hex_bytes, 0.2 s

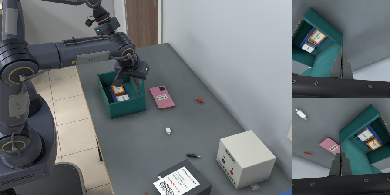R -46 634 907, 18 89 41, -93 2 35, 2. L -144 634 1186, 39 89 -21, 51 -2 86, 2. Base. Camera 810, -1 61 79, 100 2 0

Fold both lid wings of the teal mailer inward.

7EB8AB80E9517FEADEFFF7EC74D80D6AC7F353FFFF800800800
